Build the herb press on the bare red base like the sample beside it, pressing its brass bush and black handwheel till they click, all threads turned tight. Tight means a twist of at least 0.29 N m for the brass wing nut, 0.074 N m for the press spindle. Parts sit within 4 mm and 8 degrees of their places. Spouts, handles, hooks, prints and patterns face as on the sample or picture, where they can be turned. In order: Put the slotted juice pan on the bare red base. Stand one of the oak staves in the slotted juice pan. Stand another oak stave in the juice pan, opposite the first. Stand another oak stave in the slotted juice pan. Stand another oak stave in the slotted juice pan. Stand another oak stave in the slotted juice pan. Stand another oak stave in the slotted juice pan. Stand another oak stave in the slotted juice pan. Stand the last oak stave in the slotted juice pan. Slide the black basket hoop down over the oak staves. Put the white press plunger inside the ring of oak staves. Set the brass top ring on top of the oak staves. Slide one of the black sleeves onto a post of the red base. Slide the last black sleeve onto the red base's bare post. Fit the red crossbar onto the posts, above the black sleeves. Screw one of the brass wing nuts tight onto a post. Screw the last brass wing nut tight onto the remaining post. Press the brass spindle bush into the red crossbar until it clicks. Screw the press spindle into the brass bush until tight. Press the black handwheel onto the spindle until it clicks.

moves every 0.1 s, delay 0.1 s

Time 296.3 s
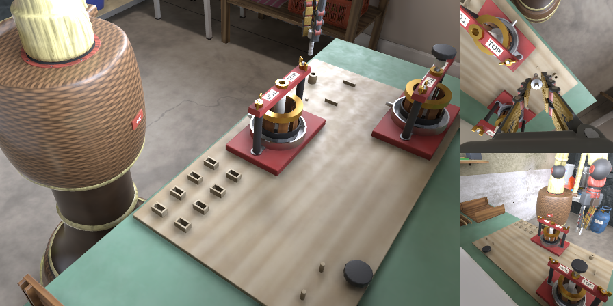C543 R551633500501600501476500597023e465505488

R475475457499466501500
R474485455499463500500
R473493453500462500500
R472500453500462501500
R474504455499464500500
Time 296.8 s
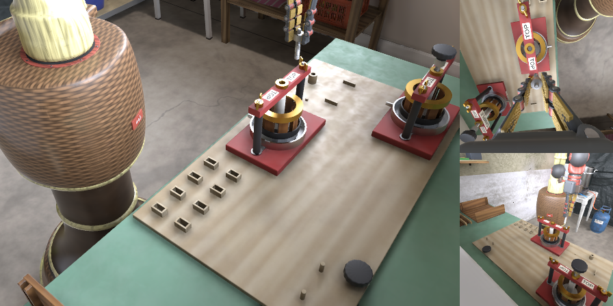C543 R538624477501600501422500562023e452495478

R478507464499470500500
R484507474499478500500
R491505485499488500500
R496503493499495500500
hold
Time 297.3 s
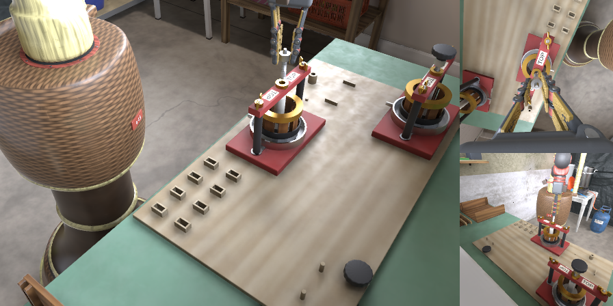C543 R530628463501600500404501526023e447493472

hold
hold
R498498499
hold
hold
hold
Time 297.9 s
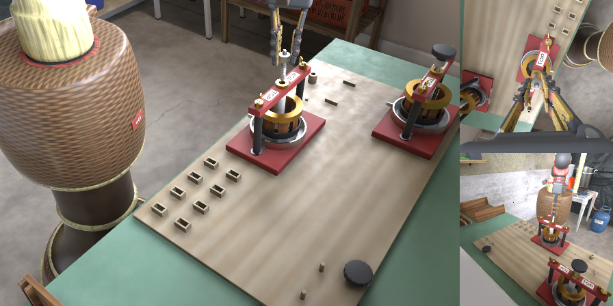C543 R529628463501600500403501526023e447493472

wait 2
R499499499501500501500
R499501499501500502500
R499503499501500502500
R499505499
R499504499
R498504500
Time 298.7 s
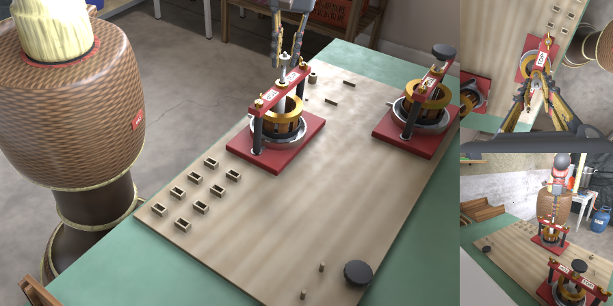C543 R530630463498600501403498526023e450495471

R498503500
R498504499
R499503499
R499504499
R499504499
